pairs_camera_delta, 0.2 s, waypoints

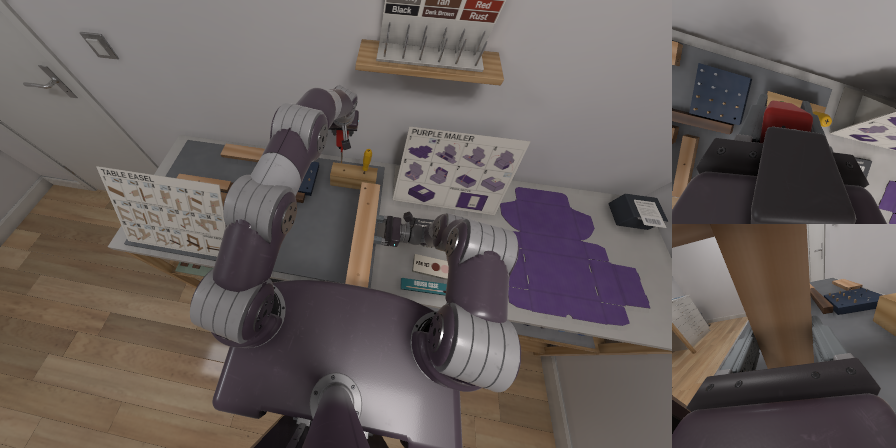R 100 12 905, -99 -15 9, 17 -87 46, 70. L 24 -326 902, 3 -2 100, 100 7 -3, 46. Base. Head 10 62. Camera 927, 0 -47 -88

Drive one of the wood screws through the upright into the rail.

R: position x=-1 y=+1 z=+0 rotation rx=-0.3 ry=+0.0 rz=+0.0 grip=-10 | L: position x=-42 y=-4 z=+3 rotation rx=+0.4 ry=-0.7 rz=-1.3 grip=-10 | base forward=+0 left=+0 turn_left=+0.0 | head pan=+0.1 tilt=+0.0
